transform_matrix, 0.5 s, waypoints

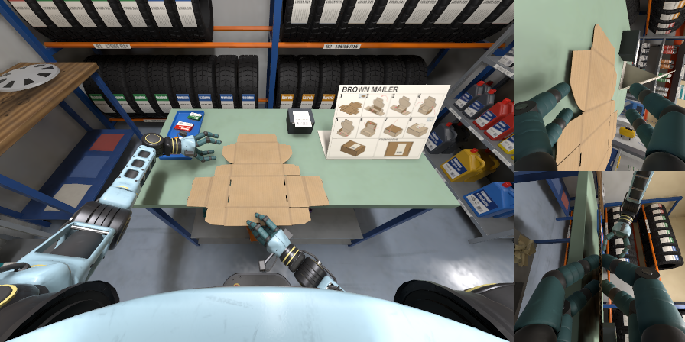R 317 9 923, 70 71 -7, 10 0 100, 0, tips 18 -5 130, 19 7 131, -19 7 130, -19 -5 130. L 620 177 956, 34 -84 -41, 16 -38 91, 70, tips 19 43 131, 19 -43 131, -19 -43 131, -19 43 131. Base. Head 0 55. Camera 126 0 1489, 57 0 -82, 0 -100 0
right matrix: -0.703 0.097 0.705 0.317 0.708 0.001 0.706 0.009 0.068 0.995 -0.070 0.923; gripper: 0.000; thumb: 0.018 -0.005 0.130; index: 0.019 0.007 0.131; middle: -0.019 0.007 0.130; ring: -0.019 -0.005 0.130
left matrix: 0.925 0.161 0.343 0.620 0.379 -0.381 -0.843 0.177 -0.005 0.910 -0.414 0.956; gripper: 0.070; thumb: 0.019 0.043 0.131; index: 0.019 -0.043 0.131; middle: -0.019 -0.043 0.131; ring: -0.019 0.043 0.131
base: 0.000 0.000 0.000
head: -0.002 0.959

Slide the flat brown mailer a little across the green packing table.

right matrix: -0.701 0.124 0.702 0.317 0.708 0.003 0.706 0.010 0.085 0.992 -0.089 0.939; gripper: 0.001; thumb: 0.018 0.017 0.115; index: 0.019 -0.028 0.104; middle: -0.019 -0.028 0.104; ring: -0.019 0.028 0.104
left matrix: 0.923 0.162 0.348 0.626 0.384 -0.389 -0.838 0.111 0.000 0.907 -0.421 0.933; index: 0.019 -0.044 0.131; middle: -0.019 -0.044 0.131; ring: -0.019 0.044 0.131
